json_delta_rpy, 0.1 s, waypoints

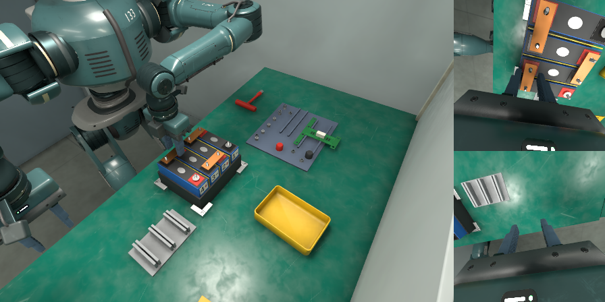R 400 -372 991, 0 0 -100, 8 -100 0, 46. L 355 -53 924, -1 1 -100, 100 8 -1, 33. Base. Camera 791 -312 1425, -47 49 -73, 76 65 -4

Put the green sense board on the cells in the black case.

{"right": {"position": {"x": -0.2, "y": 0.0, "z": 0.1}, "rotation": {"roll": 0.2, "pitch": 0.0, "yaw": -0.5}}, "left": {"position": {"x": 8.5, "y": 13.7, "z": 23.0}, "rotation": {"roll": 0.0, "pitch": -0.1, "yaw": 0.0}}, "base": {"forward": 0.2, "left": -0.2, "turn_left": 0.0}}
